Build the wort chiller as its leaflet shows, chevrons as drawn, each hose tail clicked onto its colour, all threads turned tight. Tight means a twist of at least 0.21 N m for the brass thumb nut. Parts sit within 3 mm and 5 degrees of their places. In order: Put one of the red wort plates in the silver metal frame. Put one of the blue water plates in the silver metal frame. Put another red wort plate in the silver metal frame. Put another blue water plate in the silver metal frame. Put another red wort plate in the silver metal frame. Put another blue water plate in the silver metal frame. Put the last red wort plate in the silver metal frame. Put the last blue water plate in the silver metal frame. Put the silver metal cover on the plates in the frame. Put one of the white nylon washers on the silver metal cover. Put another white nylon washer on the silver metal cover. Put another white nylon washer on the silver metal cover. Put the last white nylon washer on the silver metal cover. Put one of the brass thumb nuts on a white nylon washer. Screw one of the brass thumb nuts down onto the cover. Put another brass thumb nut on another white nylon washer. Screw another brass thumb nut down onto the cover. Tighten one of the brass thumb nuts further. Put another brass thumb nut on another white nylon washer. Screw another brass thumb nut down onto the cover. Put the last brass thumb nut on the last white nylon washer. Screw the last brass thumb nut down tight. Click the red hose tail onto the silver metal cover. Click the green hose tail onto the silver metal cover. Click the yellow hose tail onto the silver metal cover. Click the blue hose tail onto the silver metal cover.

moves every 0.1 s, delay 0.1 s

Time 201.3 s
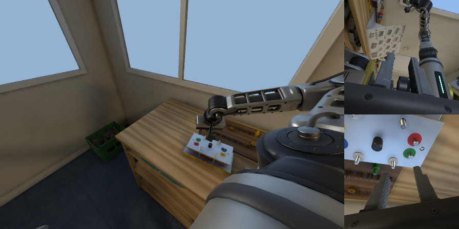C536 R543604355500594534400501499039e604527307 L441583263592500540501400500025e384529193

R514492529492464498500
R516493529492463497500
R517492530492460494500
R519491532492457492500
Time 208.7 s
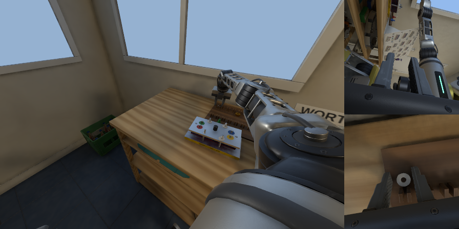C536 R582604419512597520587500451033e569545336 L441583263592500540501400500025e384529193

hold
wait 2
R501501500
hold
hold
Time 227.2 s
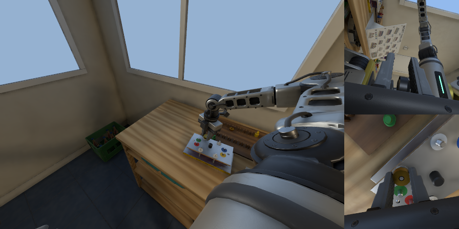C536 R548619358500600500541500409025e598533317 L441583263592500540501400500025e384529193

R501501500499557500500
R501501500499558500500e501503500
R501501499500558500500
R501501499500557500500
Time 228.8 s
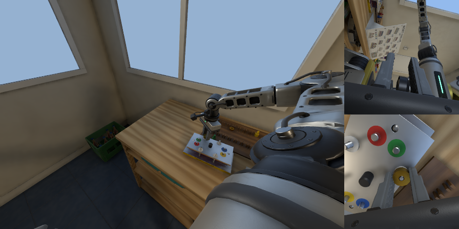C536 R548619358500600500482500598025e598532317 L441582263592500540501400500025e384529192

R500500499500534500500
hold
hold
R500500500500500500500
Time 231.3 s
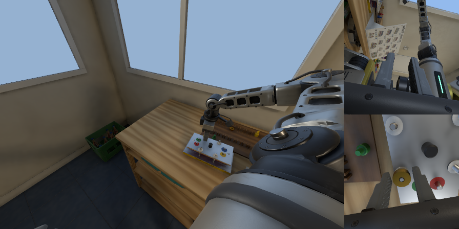C536 R548619358500600500469500405035e597531317 L441582263592500540501400500025e384529192

R500500500500439500500
R500500500500439500500
R500500500500439501500
R500500500500439501500
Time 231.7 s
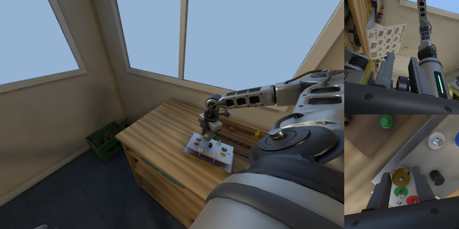C536 R548619358500600500555500416035e597531317 L441582263592500540501400500025e384529192

R500500500500439500500e501503500
R500500500500439499500
R500500500500439500500
R500500500500443500500
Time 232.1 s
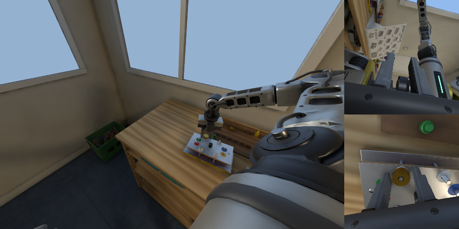C536 R548619358500600500598500480035e597532317 L441582263592500540501400500025e384529192

R500500501500459500500
R500500500500477500465
R500500500500491500500
hold
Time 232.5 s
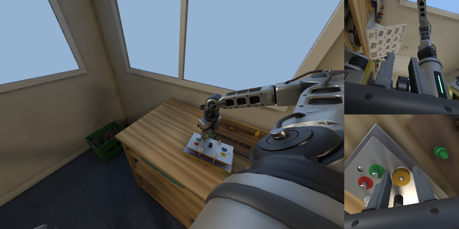C536 R548619358500600500586500551025e597531317 L441582263592500540501400500025e384529192

R500500500500500500500
R500500500500504500500
R500500500500523500500
R500500500500544500500
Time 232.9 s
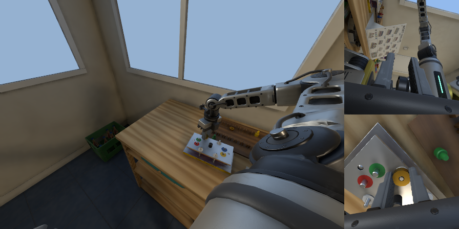C536 R548619358500600500586500551025e597531317 L441582263592500540501400500025e384529192

R500500500500555500500
R500500500500557500500
R501500500500557500500
R501500500500558500500
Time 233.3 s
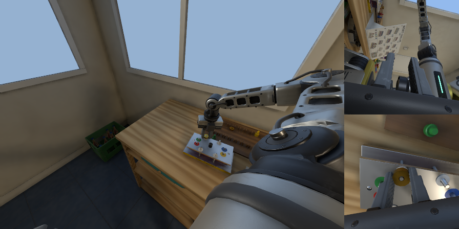C536 R548619358500600500598500480025e597531317 L441582263592500540501400500025e384529192

R501500500500558500500
R501500500500557500500
R501500500500557500500
R501500500500557500500
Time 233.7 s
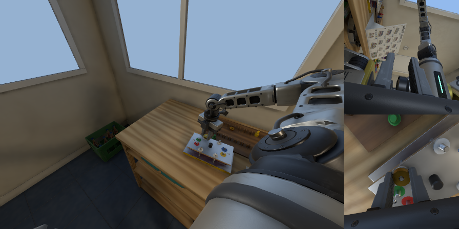C536 R548619358500600500559500419025e597531317 L441582263592500540501400500025e384529192

R501500500500557500500
R501500500499558500500
R501500499499558500500
R501500499500557500500
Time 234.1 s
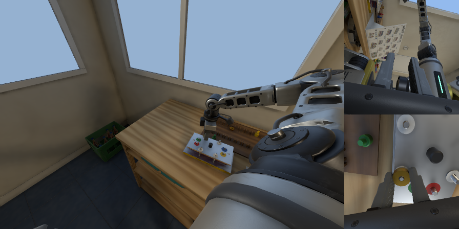C536 R548619358500600500468500405025e597531317 L441582263592500540501400500025e384529192

R501500499500557500500e502503499
R501500499500557500500
R501500499499557500500
R501500499499557500500
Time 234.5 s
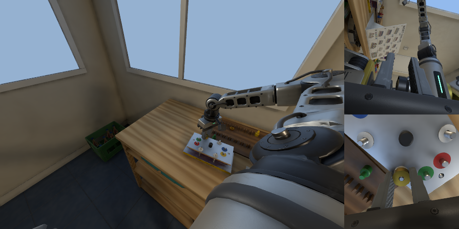C536 R548618358500600500408500461025e598532316 L441582263592500540501400500025e384528192

R501500499500558500500
R501500499500558500500
R500500499500557500500
R500500499500557500500
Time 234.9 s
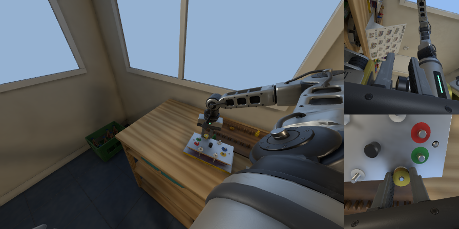C536 R548618358500600500410500543025e598531317 L441582263592500540501400500025e384528192

R500500499500557500500
R500500499499557500500
R500500499499557500500
R500500499500554500500
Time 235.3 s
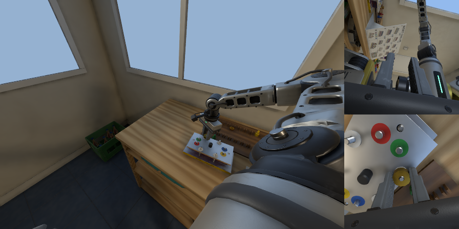C536 R548618358500600500472500596025e597531317 L441582263592500540501400500025e384528192

R500500499500534500500
R500500499499513500500
hold
hold
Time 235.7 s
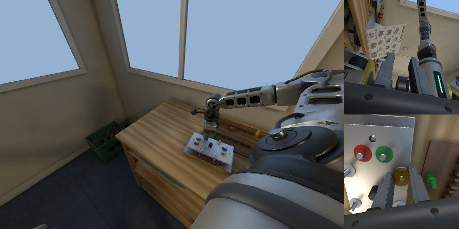C536 R548618358500600500523500597025e597531317 L441582263592500540501400500025e384528192

R500500500500499500510
hold
R500500500500496500500
R500500500499475500500
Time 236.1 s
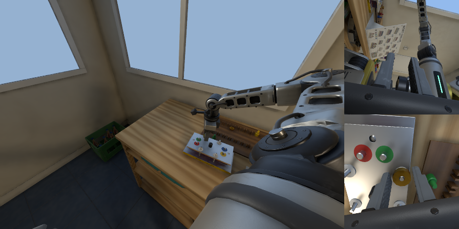C536 R548618358500600500523500597035e597531317 L441582263592500540501400500025e384528192

R500500500499452500500
R500500500500442500500
R500500500500440500500
R500499500500439500500
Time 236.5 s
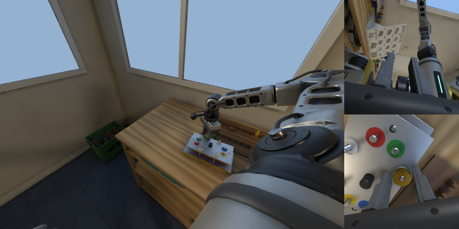C536 R548619358500600500466501594035e597531317 L441582263592500540501400500025e384528192

R500499500500439501500
R500500500500439501500
R500500500500439500500
R500500500500439500500
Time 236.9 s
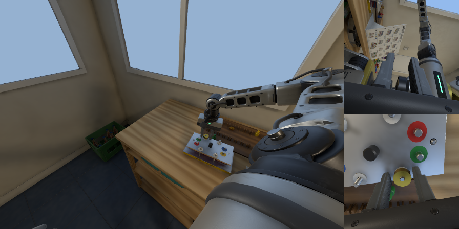C536 R548618358500600500405500532035e597531317 L441582263592500540501400500025e384528192

R500500500500439500500
R500500501500439500500
R500499500500439501500e502502499
R500499500500439501500
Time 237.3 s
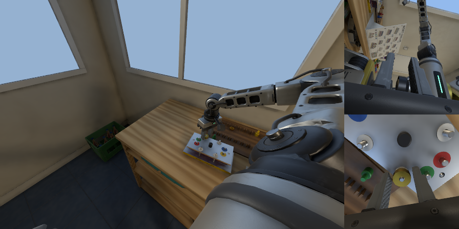C536 R548618358500600500416500445035e597531317 L441582263592500540501400500025e384528192

R500499500500439500500
R500501500500439500500
R500500500500439500500
R500500500500439500500
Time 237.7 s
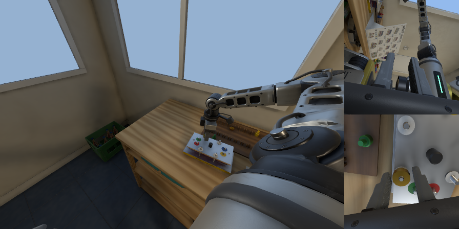C536 R548618358500600499491500400035e597531317 L441582263592500540501400500025e384528192

R500500500500439500500
R500500500500440501500
R500499500500440501500
R500499500500439500500
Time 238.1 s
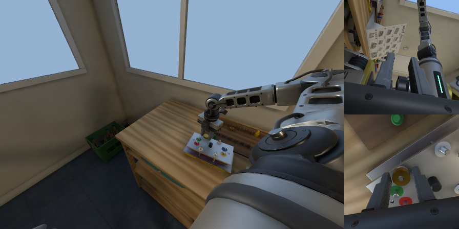C536 R548618358500600500572500431035e597531317 L441582263592500540501400500025e384528192

R500500500500439500500
R500500500500439500500
R500500500500442500500
R500500500500459500500
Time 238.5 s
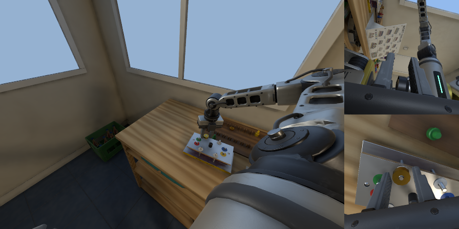C536 R548618358500600500599500513035e597531317 L441582263592500540501400500025e384528192

R500500500500477500465
hold
R500500500500498500500
hold
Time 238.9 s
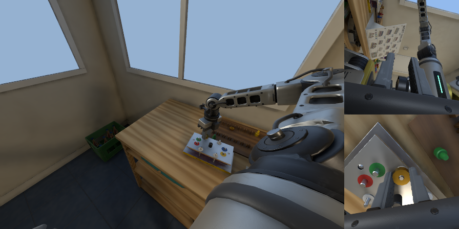C536 R548618358500600500585500552025e597531317 L441582263592500540501400500025e384528192

R500500500500504500500
R500500500500523500500
R500500500500544500500
R500500500500555500500
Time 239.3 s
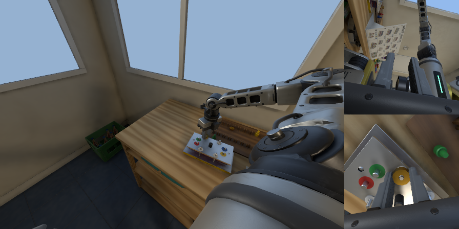C536 R548618358500600500592500540025e597531317 L441582263592500540501400500025e384528192

R500500500500557500500
R501500500500557500500
R501500500500557500500
R501500500500558500500e502503500
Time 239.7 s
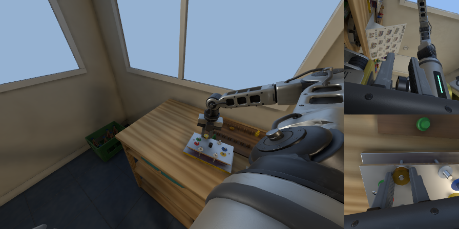C536 R548618358500600500592500460025e597530317 L441582263592500540501400500025e384528192

R501500500500558500500
R501500500500557500500
R501500500499557500500
R501500500499557500500
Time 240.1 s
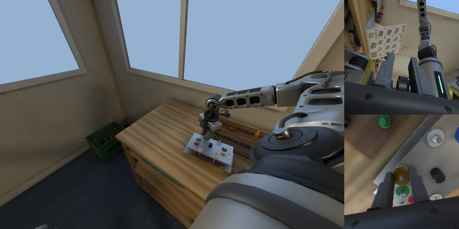C536 R548619358500600500531500405025e598532317 L441582263592500540501400500025e384529192

R501500500499557500500
R501500499499557499500
R501500499499558499500
R501500499499558500500
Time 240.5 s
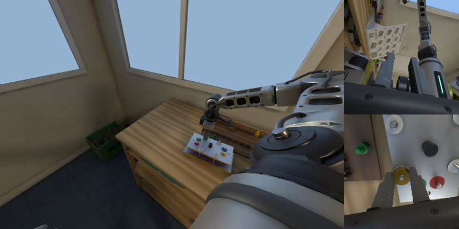C536 R548619358500600500450500414025e598532317 L441582263592500540501400500025e384529192

R501500499499557500500
R501500499499557500500
R501500499499557500500
R501500499499557500500
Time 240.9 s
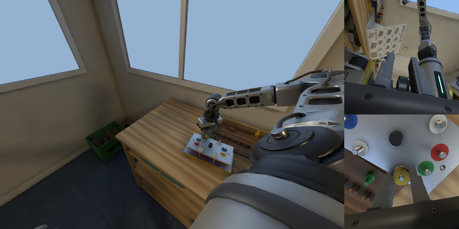C536 R548619358500600500402500481025e597532317 L441582263592500540501400500025e384529192

R501500499499557500500
R500500499500558500500
R500500499500558500500
R500500499499557500500
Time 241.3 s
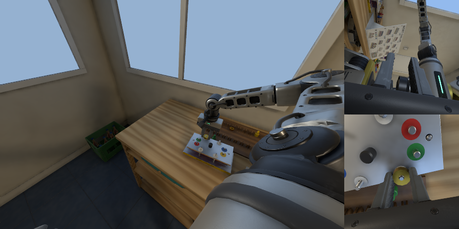C536 R548619358500600500421500561025e597531317 L441582263592500540501400500025e384529192

R500500499500557500500
R500500499500557500500
R500500499500553500500
R500500499500534500500
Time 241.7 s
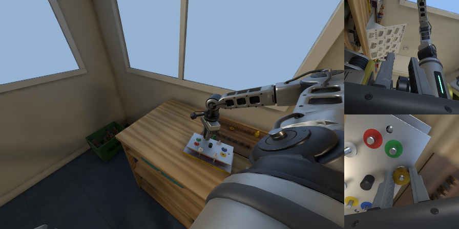C536 R548619358500600500493500600025e597531317 L441582263592500540501400500025e384529192

hold
R500500500500502500500
hold
R500500500500500500513
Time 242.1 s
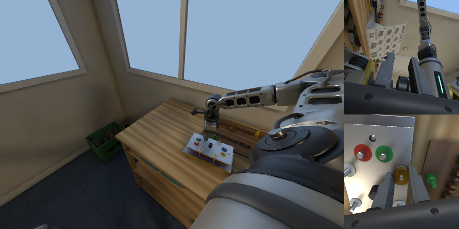C536 R548619358500600500523500597025e597531317 L441582263592500540501400500025e384529192

hold
hold
hold
R500499500
R500493500
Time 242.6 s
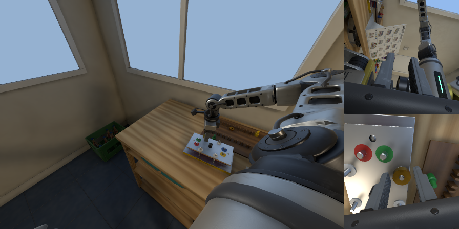C536 R548619358500600500523500597038e597531317 L441582263592500540501400500025e384529192

R503487500500497500506
R517482500500484500500
R532482499500470500500
R543489498500460500500
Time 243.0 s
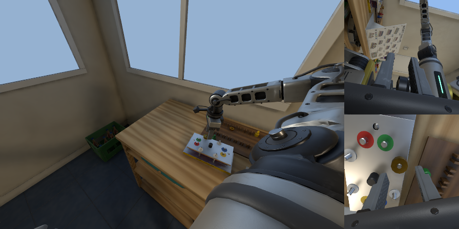C536 R553613358500600500507500600044e599527314 L441582263592500540501400500025e384529192

R548497498499455500500
R550502498499453500500
R550504498500453500500e507487483
R550505498500453500500e507494485
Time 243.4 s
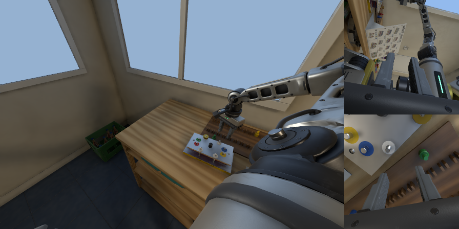C536 R573612357500600499445501583044e602517306 L441582263592500540501400500025e384529192

R549507498500453500500e507498487
R549509498500453500500e508504488
R549509499500453500500e507506490
R549509498500453500500e506508492
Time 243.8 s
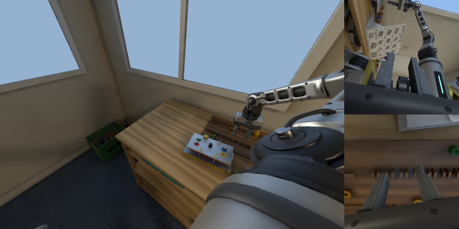C536 R594615356500600499404500530044e606516301 L441582263592500540501400500025e384529192

R549509498500453500500e506510492
R549509498500453500500
R549509498500453500500
R549508498501454500500
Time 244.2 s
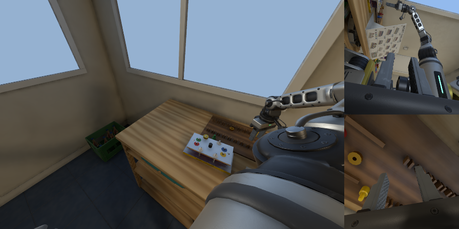C536 R616619355500600499407499462044e608521298 L441582263592500540501400500025e384529192

R545508499501457500500
R540507499500461500500
R530505499500471499500
R519503499500481499500
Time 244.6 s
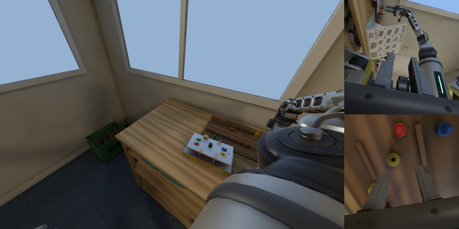C536 R634622354499600500444499417044e609528299 L441582263592501540501400500025e384529192

R509502499500490500500
hold
hold
hold
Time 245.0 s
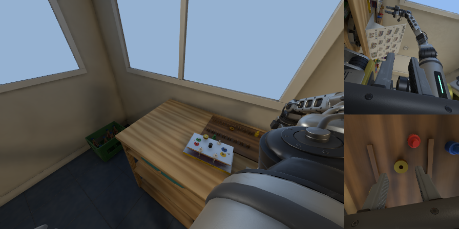C536 R637623354499600500455499411044e608530300 L441582263592500540501400500025e384529192

hold
R500500501500496499494
R500502502500491499500
R499506502500485499500
R499512501500481500500e500510502
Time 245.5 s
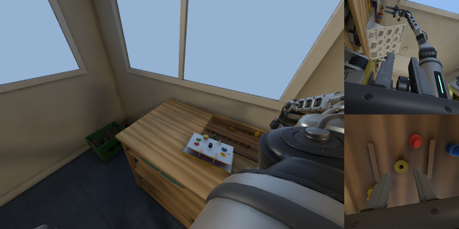C536 R637623355500600500461500408038e608531301 L441582263592500540501400500025e384529192

R499519500500486500500
R499523500
R500519500
R501513500
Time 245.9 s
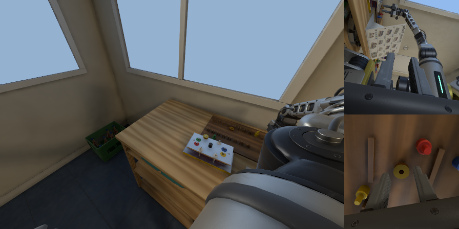C536 R637630355501600500479500402038e607535303 L441582263592500540501400500025e384529192

R501507500
R500504500
hold
hold
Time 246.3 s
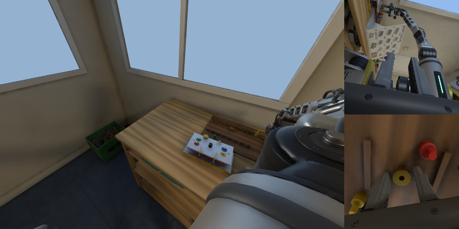C536 R637634355501600500478500402038e606537305 L441582263592500540501400500025e384529192

hold
R500500500500500500462
hold
hold
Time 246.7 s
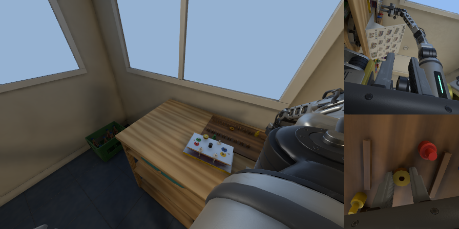C536 R637634355501600500478500402025e606537305 L441582263592500540501400500025e384529192

hold
R500497500
R500491500
R498482499500499500500
R495471498500496500500
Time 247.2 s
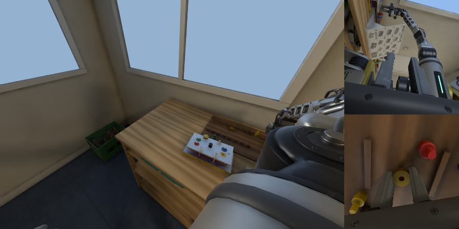C536 R637633355501600500479500402025e606536304 L441582263592500540501400500025e384529192

R484468495500486500500
R467474491500471500500
R454483488500461500500e508479473
R450488486499457501500e506486478
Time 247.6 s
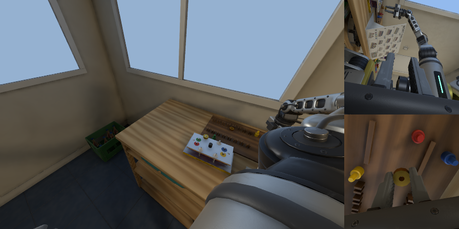C536 R630621353501600500501500400025e610527295 L441582263592500540501400500025e384529192

R449490486499455501500
R449491486499455501500
R448491485499456500500
R449491485499456500500e500493494
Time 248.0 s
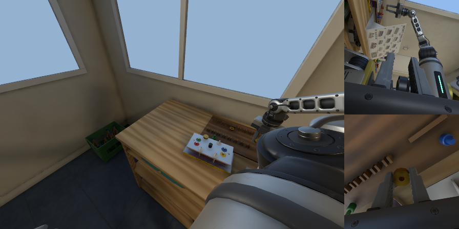C536 R608616347501600500562500421025e612521287 L441582263592500540501400500025e384529192

R449491485499456501500e500497496
R449491485499456501500e500498499
R450491486499457500500e498499506
R451493487499458500500e498502510
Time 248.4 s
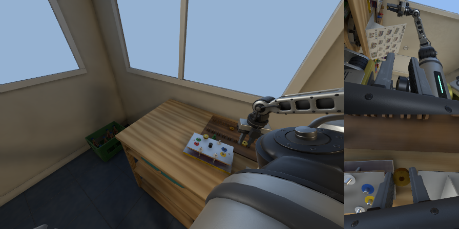C536 R586612341501600500597499476025e612518286 L441582263592500540501400500025e384529192

R453495486499459501500
R454495487500460501500
R458496488500463500500
R464497489500468500500
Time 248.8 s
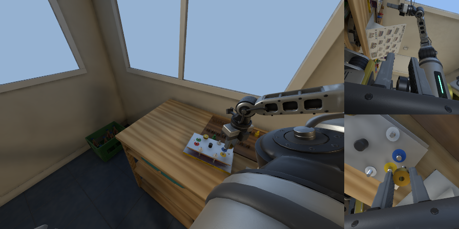C536 R566610335501600500593499537025e610519291 L441582263592500540501400500025e384529192

R473498492499476500500
R482498495499484500500
R489499498500492501500
R496500499500497501500
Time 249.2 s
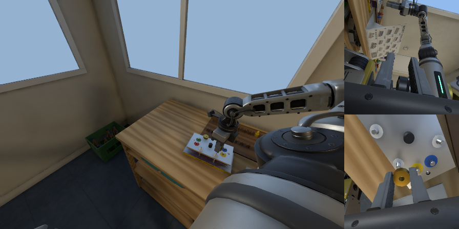C536 R553608331501600500573499569025e608521298 L441582263592500540501400500025e384529192

hold
hold
R501501499
R501504498
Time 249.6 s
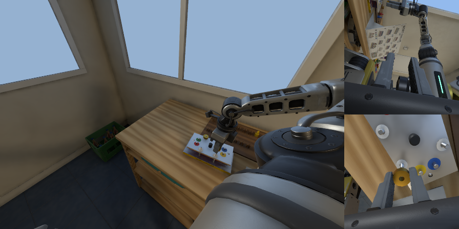C536 R552608331500600500571500571025e608522298 L441582263592500540501400500025e384529192

R502509499
R501513500
R501513500
R501511500
